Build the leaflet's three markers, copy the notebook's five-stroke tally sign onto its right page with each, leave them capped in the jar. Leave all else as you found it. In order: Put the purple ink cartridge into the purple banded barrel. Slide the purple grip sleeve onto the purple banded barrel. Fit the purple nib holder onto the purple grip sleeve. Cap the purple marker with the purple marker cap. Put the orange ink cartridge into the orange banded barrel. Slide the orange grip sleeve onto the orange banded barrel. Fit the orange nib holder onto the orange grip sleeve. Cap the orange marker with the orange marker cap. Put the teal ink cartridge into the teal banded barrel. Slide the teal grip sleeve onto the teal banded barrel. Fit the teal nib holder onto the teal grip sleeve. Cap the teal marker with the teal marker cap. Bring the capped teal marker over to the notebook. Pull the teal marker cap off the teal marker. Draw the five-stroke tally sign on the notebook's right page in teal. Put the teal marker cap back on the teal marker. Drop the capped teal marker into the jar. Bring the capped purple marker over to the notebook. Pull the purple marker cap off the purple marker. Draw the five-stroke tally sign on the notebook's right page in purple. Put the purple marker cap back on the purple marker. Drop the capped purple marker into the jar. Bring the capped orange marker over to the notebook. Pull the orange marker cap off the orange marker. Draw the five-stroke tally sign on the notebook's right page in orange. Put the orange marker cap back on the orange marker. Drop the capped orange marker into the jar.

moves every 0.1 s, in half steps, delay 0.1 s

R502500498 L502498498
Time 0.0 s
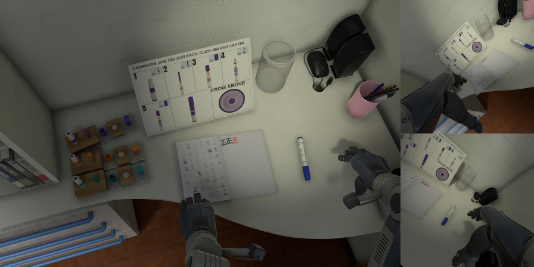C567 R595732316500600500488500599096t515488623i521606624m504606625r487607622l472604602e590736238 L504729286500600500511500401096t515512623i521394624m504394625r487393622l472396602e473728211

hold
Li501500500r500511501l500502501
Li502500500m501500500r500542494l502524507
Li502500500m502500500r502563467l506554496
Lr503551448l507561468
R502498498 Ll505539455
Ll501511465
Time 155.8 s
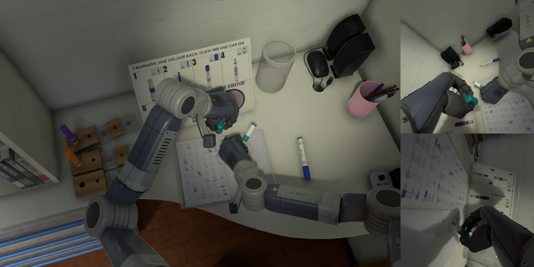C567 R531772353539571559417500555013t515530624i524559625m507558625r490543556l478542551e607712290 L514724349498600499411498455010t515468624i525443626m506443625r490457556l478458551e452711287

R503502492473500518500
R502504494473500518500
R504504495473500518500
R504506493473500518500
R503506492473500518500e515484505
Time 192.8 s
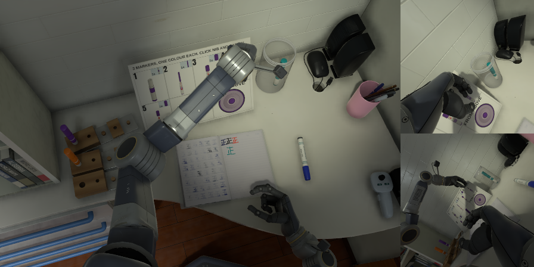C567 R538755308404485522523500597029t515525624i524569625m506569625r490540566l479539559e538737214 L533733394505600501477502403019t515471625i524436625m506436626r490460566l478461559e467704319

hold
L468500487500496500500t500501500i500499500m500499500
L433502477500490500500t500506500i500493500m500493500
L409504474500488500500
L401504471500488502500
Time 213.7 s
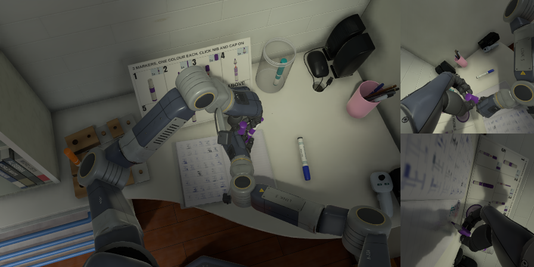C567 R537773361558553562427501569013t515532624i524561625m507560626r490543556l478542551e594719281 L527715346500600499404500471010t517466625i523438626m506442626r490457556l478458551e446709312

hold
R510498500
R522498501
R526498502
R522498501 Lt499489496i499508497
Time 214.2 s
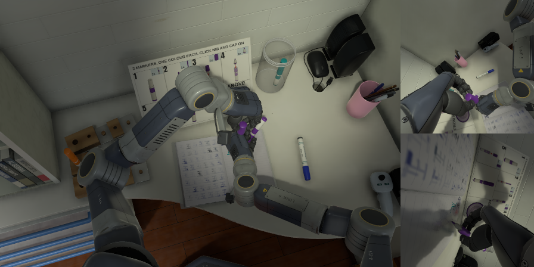C567 R540773361558553562427501569013t516532624i524561625m507560626r490543556l478542551e596719280 L527715346500600499404500471011t517466625i523438626m506442626r489457556l478458551e446709312

R510492498
R499488494
R497490493
hold
hold
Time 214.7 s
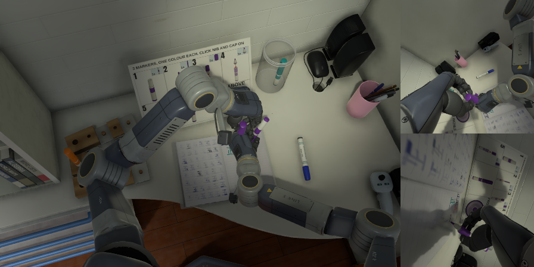C567 R542771361558553562427501569013t516532624i524561625m507560626r490543556l478542551e599718279 L527715346500600499404500471011t515466624i524439625m506441626r489457556l478458551e446709312

hold
hold
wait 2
R489498494e491496509
R481500493
R490506498
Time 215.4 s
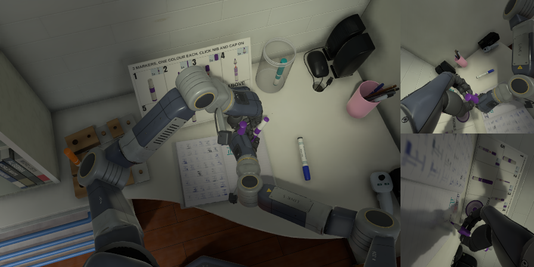C567 R540771360558553562427500569013t516532624i524561625m507560626r490543556l478542551e597718281 L527715346500600499404500471011t515466624i524439625m506441626r489457556l478458551e446709312

R501510504
hold
R503502496
R504500486
R504500476
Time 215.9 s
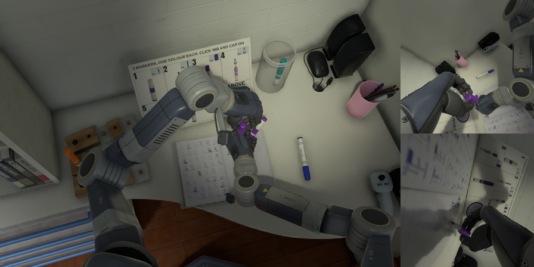C567 R540773361558553562427501569013t516532624i524561625m507560626r490543556l478542551e596718280 L527715346500600499404500471011t515466624i524439625m506441626r489457556l478458551e446709312

R504498472
R504498474 Lt502489497m500504498
R501494480
R496490489
R493490505t499514496i499496499
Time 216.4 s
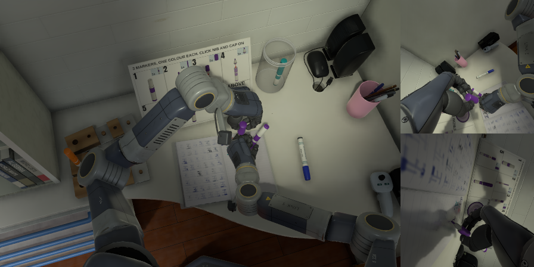C567 R541772355558553562427500569013t516532624i524561625m507560626r490543556l478542551e599720278 L527715345500600499404500471011t516466625i524439625m506442626r489457556l478458551e446709312

R495494519
R501504520
R506510511
R506506503
R504502499
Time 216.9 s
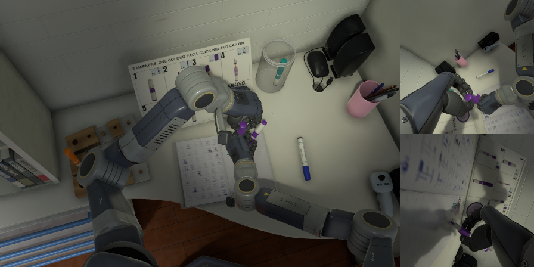C567 R540773358559553562427501569013t515532624i523562625m507560626r490543556l478542551e598720279 L527715346500600499404500471011t516466625i524439625m506442625r489457556l478458551e446709312

R510500500
R516498500e512492500
R510492498
R497488491
R479490491
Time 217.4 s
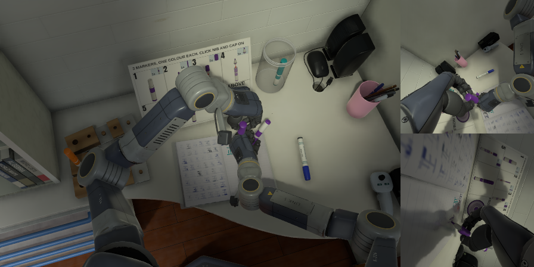C567 R542772359558553562427500569013t515533624i523562625m507560626r490543556l478542551e599719279 L527715346500600499404500471011t516466625i524439625m506442625r489457556l478458551e446709312

R470496495 Lt500489497
R482504501
R499510506
hold
hold
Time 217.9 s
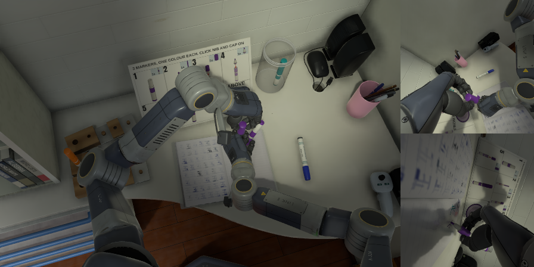C567 R538773359559553562427501569013t515532624i523562625m507560626r490543556l478542551e596719280 L527715346500600499404500471011t516466625i524439625m506442625r489457556l478458551e446709312

R502500490
R503500482
R503498480
R503498482
R498494484
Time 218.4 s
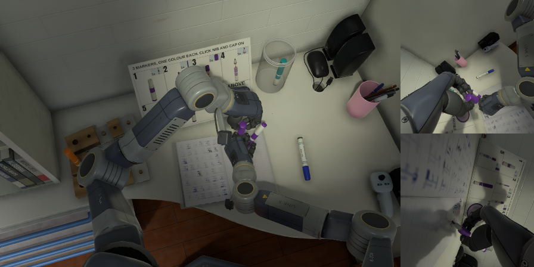C567 R539773356558553562427500569013t515533624i523562625m507560626r490543556l478542551e597720278 L527715346500600499404500471011t516466625i524439625m506442625r489457556l478458551e446709312

R494488487
R491490493
R490496498
R497504504
R503510507
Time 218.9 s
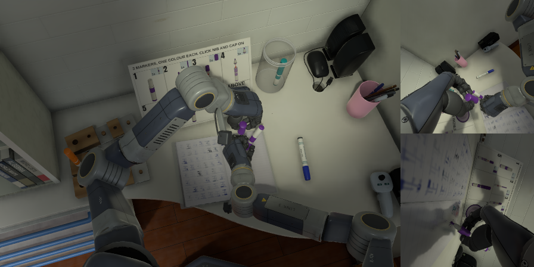C567 R537771354558553562427501569013t515532624i523562625m507560626r490543556l478542551e597720278 L527715346500600499404500471011t516466625i524439625m506442625r489457556l478458551e446709312

hold
R504502501e501494506
R510500500
R516498500
R520498501
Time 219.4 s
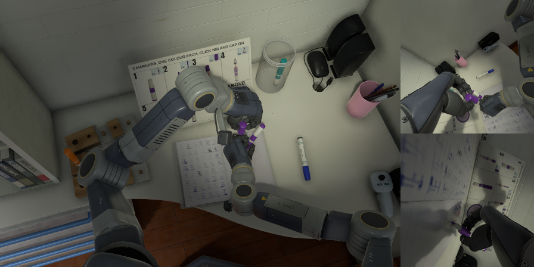C567 R539773355558553562427501569013t515532624i523561625m507560626r490543556l478542551e598720278 L527715346500600499404500471011t516466625i524439625m506442625r489457556l478458551e446709312

R520498501
R520498501
R518498501
R509492495
R499488492
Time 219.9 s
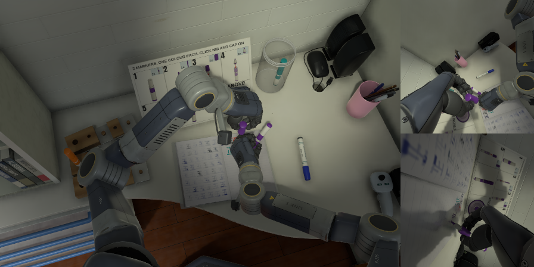C567 R544773356558553562427500569013t515532624i523561625m507560626r490543556l478542551e602719277 L527715346500600499404500471011t516466625i524439625m506442625r489457556l478458551e446709312

R495490493
hold
hold
hold
hold
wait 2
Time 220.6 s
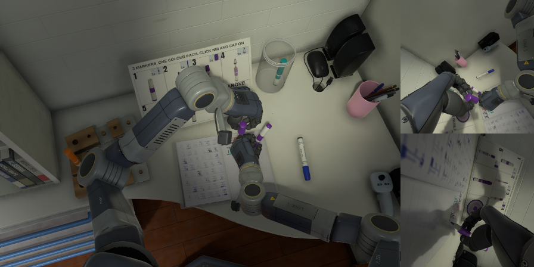C567 R543771355558553562427501569013t515532624i523561625m507560626r490543556l478542551e601719277 L527715346500600499404500471011t516466625i524439625m506442625r489457556l478458551e446709312

R500492498
R500484498500502502500
R501480494488508514500
R501480492475514529500
R504476490466522539500e514488502
R504474486460526546500i500496499m499491495e514488502
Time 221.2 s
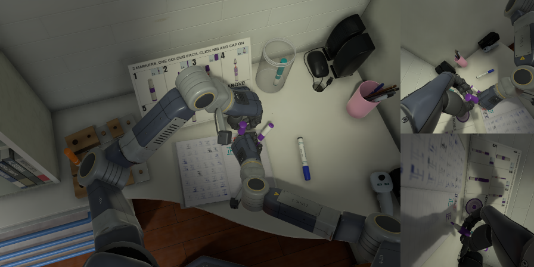C567 R543768354555564553431499573013t515532624i523561625m507560626r490543556l478542551e603719277 L527715346500600499404500471011t516466625i524439625m506442625r489457556l478458551e446709312

R502472486461526553500
R504474486465526557500 L503502496
R506476485464528561500 L510518485
R508480485466528562500 L522536473e502522486
R509486481470526562500 L532550462e505532481
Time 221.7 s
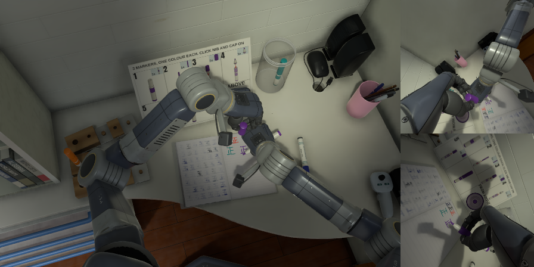C567 R543763349521597513452499588013t515532624i524562625m506560625r490543556l478542551e608719273 L528717345500600499404500471011t516466625i524439625m506442625r489457556l478458551e446710311

R508494475474526565500 L535558457502500498500e508540475
R508498473480528566500 L538562453t500489497i499506498m500503499e511544471
R508500473484528566500 L535560455e513538472
R509504471486526567500 L528546464500500498500
R507506471488526567500 L518530476
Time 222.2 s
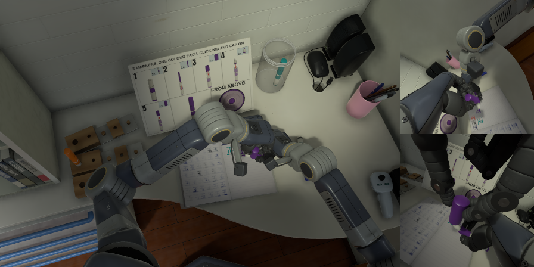C567 R543761343461592493477498597013t515532624i524561625m506560625r490543556l478542551e610730255 L537733334500600500404500471011t515466625i524439625m506441626r489457556l478458551e449720305

R505508470494526568500e446552403 L510518487
R505510468497526568500 L505510493
R503510466501524569500
R501508468503524569500
R499508469506522564500
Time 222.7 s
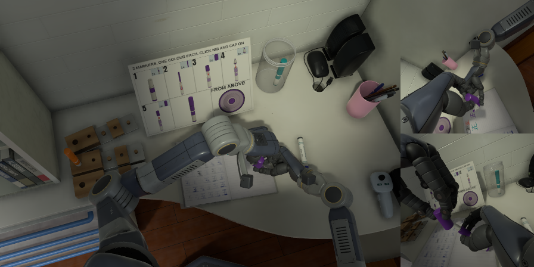C567 R543762335413549505504497600013t515532624i524561625m506560625r490543556l478542551e591744229 L540738330501600500404501471011t515466625i524439625m506441626r489457556l478458551e450723302

R496506473510520556500t500514495m499492497
R495504479508516542500
R497504483506510529500
hold
R499500494501500504500
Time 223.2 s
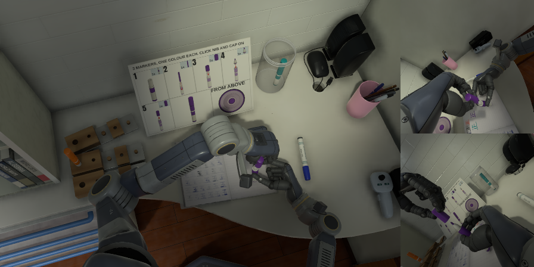C567 R542761330403504523523496597013t515533624i524562625m506560625r490543556l478542551e560745222 L540738331501600500404501471011t515466625i524439625m506441626r489457556l478458551e450723302

hold
hold
hold
hold
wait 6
R496504499503500509500 L495510495506500501500
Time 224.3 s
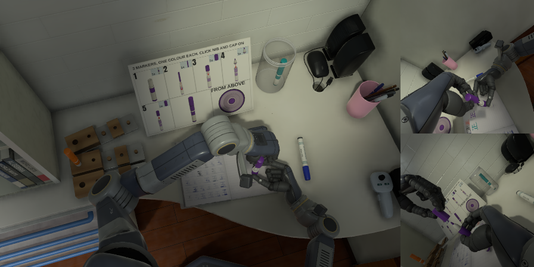C567 R542762330403502523523496597013t515533624i524562625m506560625r490543556l478542551e560745222 L540738331501600500404501471011t515466625i524439625m506441626r489457556l478458551e450723302

R492510501506500515500 L493522495510500502500
R496508499504500511500 L495526495
L498528498502500500500
L500530498
L500528498
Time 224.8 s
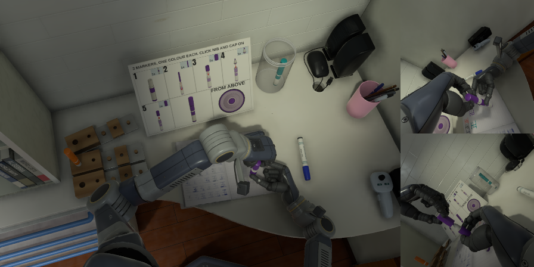C567 R541763330403494523524495597013t515533624i524562625m506560625r490543556l478542551e564746222 L539744330501600504404502471011t515466625i524439625m506441626r489457556l478458551e449727297

L500520498
L500512498
L498506498
L498502498
hold
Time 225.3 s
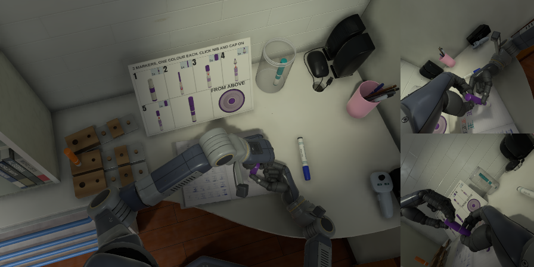C567 R541763330403494523524495597013t515533624i524562625m506560625r490543556l478542551e564746222 L539748330501600504404502471011t515466625i524439625m506441626r489457556l478458551e449729294

hold
hold
L500502498t502484495i498509497m500506497
L500508498t502482494i498510497m499508497
L500510498t502481494i498511497
L500510498t503481493i498511496m500508497
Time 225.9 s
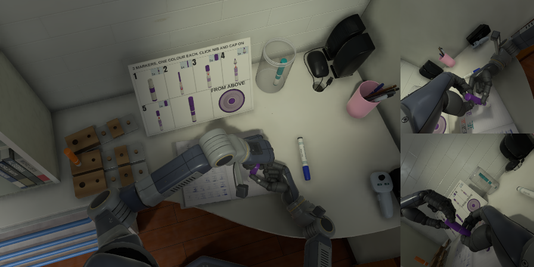C567 R541763330403495523524495597013t515533624i524562625m505560625r490543556l478542551e564746222 L539749330501600504404502471010t515465625i524439625m506442625r489457556l478458551e448729294

L500512498t503478491i497513495m500508496
Lt503476490i497514495m500510495
Lt503475490
hold
Rt501510498m500494498 L498506498t503478492i497513496m500508497
Rt500503499i500499499m500498499 L498500498t502482493i498511496m500506497
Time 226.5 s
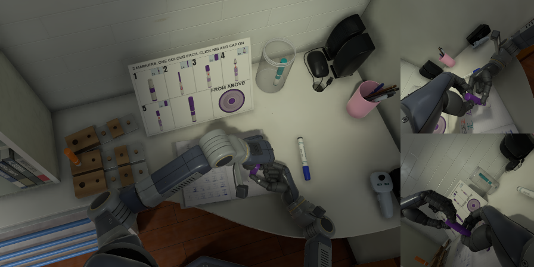C567 R541763330403495523524495597013t514533624i524562625m505560625r490543556l478542551e564746222 L539750330501600505404503471009t515465624i524439625m506443625r489457556l478458551e449730293

Rt500499500i500501500m500501500 L500494498t502484495i498510497m500505498
Rt500498500i500503500m500502500 Lt501486496i498509497m500504498
Rt500497500i500504501m500503500 Lt501490497i498507498m500503499
Rt500496500i500505500m500504500 L498498498t501492498i498506498m500502499
Rt500495500i500504500m500507500r500500503l500498504 Lt501492498i499505498
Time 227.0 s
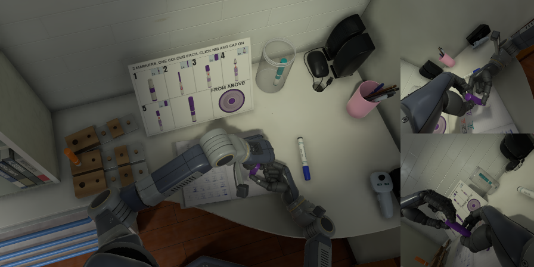C567 R541763330403494523524495597019t514530624i524564625m505563626r490543556l478542551e564746222 L539749330501600504404502471010t515465625i524439625m506442626r489457556l478458551e449729294

Rt501496500i500503500r500499504l500499503 Lt501493498r500500501
Rm501503500r500498507l501498506 Ll501501501
Rr500499504
R503500496r499500504l500500503 L500498498r500501501
R515496492r500500502l500500502 L500490498
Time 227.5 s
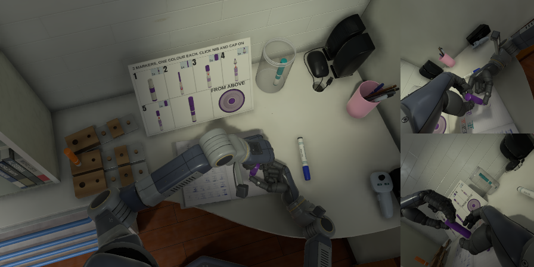C567 R541763330403494523524495597029t515525624i524569625m506569626r490541562l479540556e564746222 L539749330501600504404502471011t515466625i525438625m506441626r490457557l478459552e449729294

R530492490r500500502l500500502 L500480498l500500501
R536490489r500500502 L500464498e498482524
R541486486r500500502 L500454498e499476530
R545474469r500499501 L500466498
R552462451l501499501
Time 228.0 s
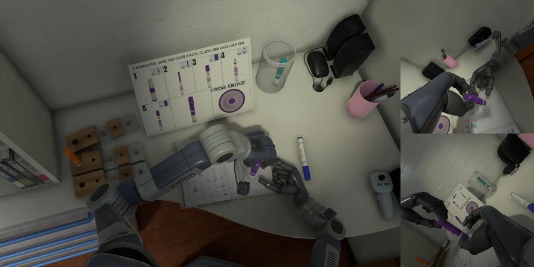C567 R549761328403494523524495597029t515525624i524569625m506569626r490541565l478540559e563746222 L539742330501600505404502471011t516466625i525438625m506441626r490458558l478459553e449726298

R556456440
R556454438
R549460447
R539470459
R522484477
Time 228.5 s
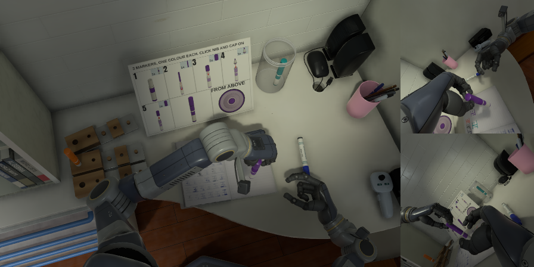C567 R563750314403495524524496597029t515525624i524569625m506569626r490540566l479539560e552744224 L539741330501600504404502471011t516466625i525438625m506441626r490458558l478459553e449725299

hold
hold
hold
hold
B501499500
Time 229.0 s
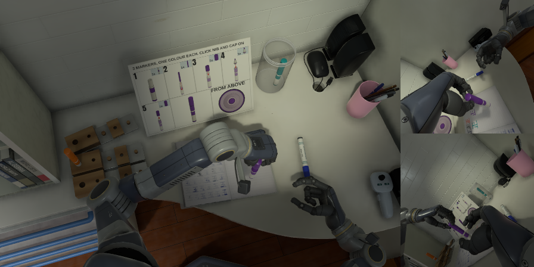C567 R566748311403495523524495597029t515525624i524569625m506569626r490540566l479539560e552744224 L539741330501600504404502471011t516466625i525438625m506441626r490458558l478459553e449725299

B506494500
B517485501
B528475501
B536468501
B541464501
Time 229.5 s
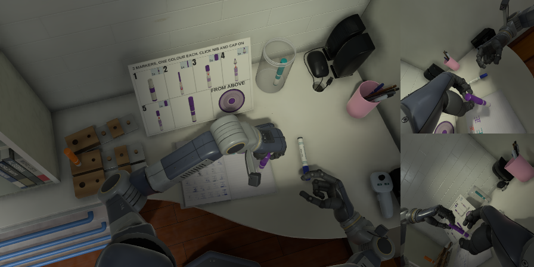C567 R577748319403495523523495597029t515525624i524569625m506569626r490540566l479539560e564744232 L550741338501600505404502471011t516466625i525438625m506441625r490458558l478459553e461725307

B541464501
B536468500
R495496493500500500500 Lm501501500r500500501 B528475500
R493494493 B517484501
hold
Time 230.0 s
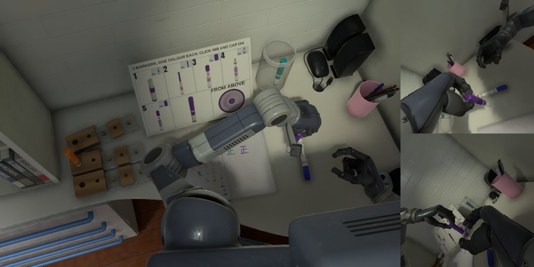C567 R597749333403494523523496597029t515525624i524569625m506569626r490540566l479539560e582743246 L570741353500600504404501471011t516466625i525438625m506441626r490458558l478459553e479725320

hold
L493496495502500498500
hold
hold
hold
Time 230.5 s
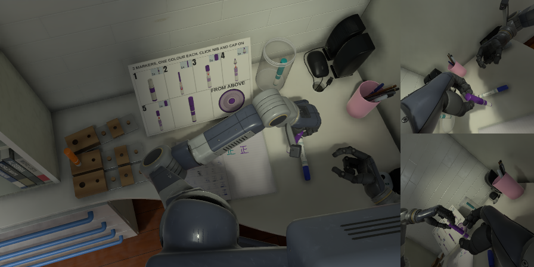C567 R596748333403494523523496597029t515525624i524569625m506569626r490540566l479539560e583744246 L569741352501600505404502471011t516466625i525438625m506441626r490458558l478459553e479726320

hold
Lm500503499
hold
hold
hold
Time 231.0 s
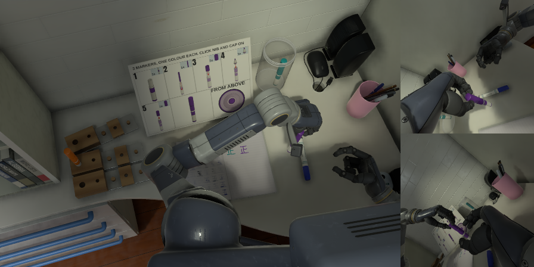C567 R596748333403494523523496597029t515525624i524569625m506569626r490540566l479539560e583744246 L569740352501600505404502471011t516466625i525438625m506441626r490458558l478459553e479726320

L498472512500488500500
L496444526500476500500
L495430532500470500500
L494424536500468500500
L494420538500466500500
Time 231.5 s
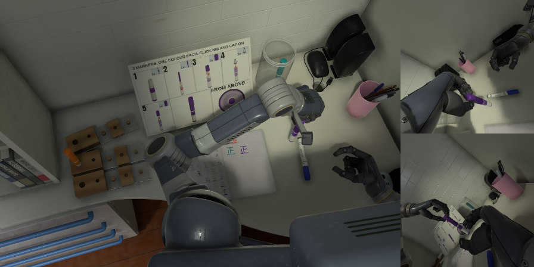C567 R596748333403494523523496597029t515525624i524569625m506569626r490540566l479539560e583744246 L568727359500600505413502451011t516466625i525438625m506441626r490458558l478459553e482718328

L494420538500466500500e519444548
L494422538500466500500e521440546
L492424539500466500500e524440540
L491432543500466500500
L492446551500466500500
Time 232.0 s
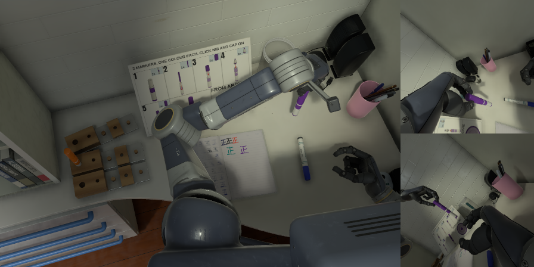C567 R596748333403494523523496597029t515525624i524569625m506569626r490540566l479539560e583744246 L566708369499600504430502428011t516466625i525438625m506441626r490458558l478459553e487706338

L490468565502466500500
L486486575502466500500
L485496579500466500500
L485498581500468500500
L485498579502468500500t501491497i498506498m500503498r500500499e515474510
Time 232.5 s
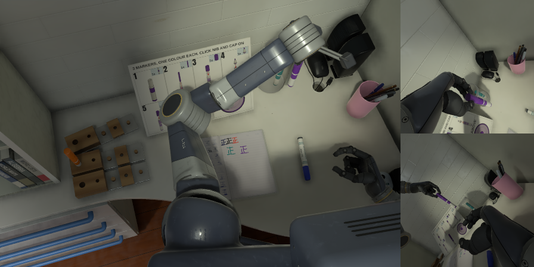C567 R596748333403494523523496597029t515525624i524569625m506569626r490540566l479539560e583744246 L563702389497600503457502410011t516466625i525438625m506441626r490458558l478459553e492697343

L487498579502468500500t501490497m500504498r500499498l501500499e518470511
L485500581502466500500e524466512
L487500579502468500500l500499499
L488498565502474500500l500499499
L490498547502480500500
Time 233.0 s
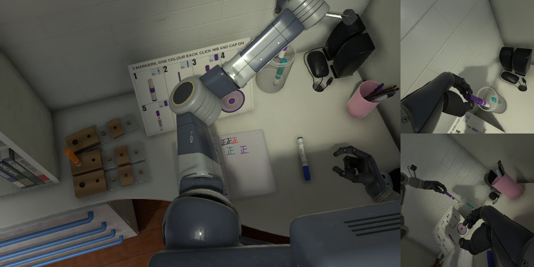C567 R596748333403494523523496597029t515525624i524569625m506569626r490540566l479539560e583743246 L559702411496600502486501401011t516466625i524438625m506441626r490457557l478458552e498689346

L496498528502488500500
L496498514502494500500
hold
L500498500
hold
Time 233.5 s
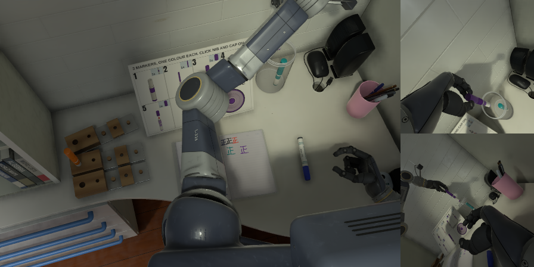C567 R596748333403494523523496597029t515525624i524569625m506569626r490540566l479539560e583743246 L558702417496600502494502400011t516466625i524438625m506441626r490457557l478458551e502685347

hold
hold
hold
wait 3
L499518496
L499540494
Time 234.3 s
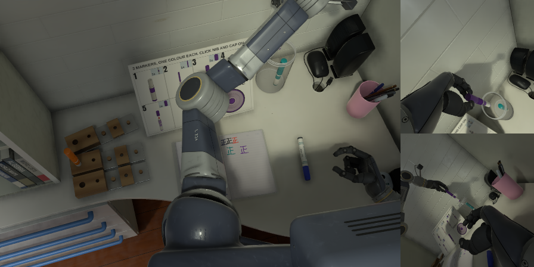C567 R596748333403494523523496597029t515525624i524569625m506569626r490540566l479539560e583743246 L558702417496600502494502400011t516466625i524438625m506441626r490457557l478458551e502685347

L499562496
L498574498
L498584498
L500586498e490540486
L500578498
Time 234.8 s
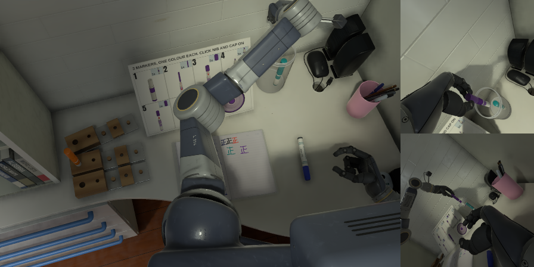C567 R596748333403494523523496597029t515525624i524569625m506569626r490540566l479539560e583743246 L558719417496600502494502400011t516466625i524438625m506441626r490457557l478458551e500696344

L498566498
L501552496
L500540498
L500534498
L500532498
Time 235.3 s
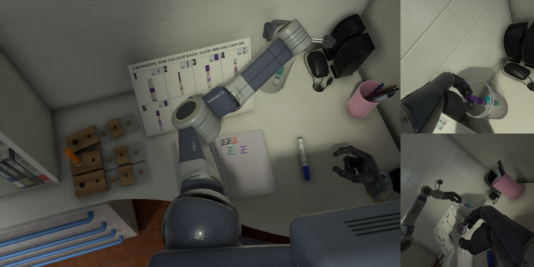C567 R596748333403494523523496597029t515525624i524569625m506569626r490540566l479539560e583744246 L558736417496600502494502400011t516466625i524438625m506441626r490457557l478458551e498704341

L498518498
hold
hold
hold
hold
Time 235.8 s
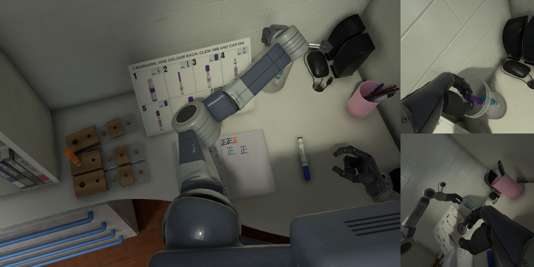C567 R596748333403494523523496597029t515525624i524569625m506569626r490540566l479539560e583744246 L558741417496600502494502400011t516466625i524438625m506441626r490457557l478458551e498706339

L500498498
Lt500495499i499503500m500502500
Lt501500500i500501500m500501500
Lt500502500i500499500m500499500
Lt500503499i500497499m500497499
Lt500502500m500496500
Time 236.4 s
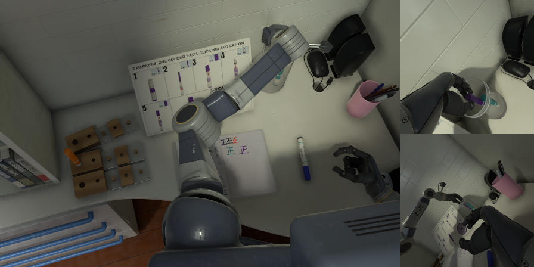C567 R596748333403494523523496597029t515525624i524569625m506569626r490540566l479539560e583744246 L558741417496600502494502400013t516468625i524437626m506441626r490457557l478458551e498706340

Lm500497500
Lt499502500i500500501m500497500r500500502l500501502
Lt499501500i500502501r500500504
Lm500499500l501502505
Lr500502506l500501504
